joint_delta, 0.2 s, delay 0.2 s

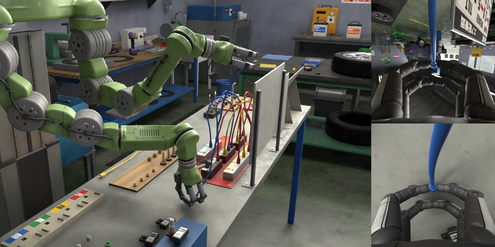R joints -38 27 31 30 33 -97 95, 519 166 9, 5 12 -99, 88 -47 -1, 9, tips 17 -12 130, 18 13 131, -18 5 129, -18 -5 129. L joints -6 5 67 70 -19 -96 -33, 658 326 494, 70 67 -26, -69 72 0, 9, tips 19 13 130, 18 -12 131, -18 -5 129, -18 5 129. Torso joints 800. Base. Camera 1062 -884 720, -45 83 -34, 88 48 1

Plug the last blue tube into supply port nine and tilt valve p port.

R500498508501504491504491t500518487i500471477m500474478r500525478 L495521497475502467527491t499491494i498516490m500511493r500488493 B500500500
